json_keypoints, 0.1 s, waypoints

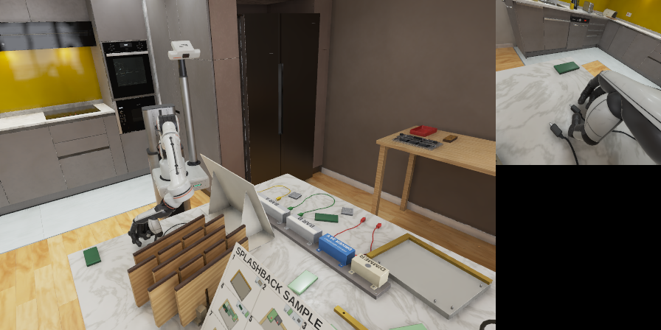R 700 -251 17, 23 -26 -94, -72 -69 1, 14, tips 24 42 155, 25 92 157, 9 62 106, -15 57 94, -30 55 85. Base. Camera 1789 -250 795, -84 36 -40, 41 91 -4
{"arm": {"points": [672.6, -220.4, 129.5, 712.3, -239.5, 16.6, 687.7, -262.9, 17.0], "thumb": [24.3, 41.7, 154.8], "index": [24.8, 92.3, 156.6], "middle": [9.0, 61.8, 105.6], "ring": [-14.5, 57.2, 93.5], "little": [-30.4, 55.5, 84.5]}, "base": [0.0, 0.0, 0.000]}

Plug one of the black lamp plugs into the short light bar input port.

{"arm": {"points": [672.6, -220.8, 120.0, 712.5, -239.2, 7.1, 688.0, -263.1, 7.5], "thumb": [24.2, 41.5, 154.9], "index": [24.7, 92.4, 156.6], "middle": [9.0, 61.8, 105.7], "ring": [-14.6, 57.3, 93.5], "little": [-30.3, 55.8, 84.9]}, "base": [0.3, 0.1, 0.000]}
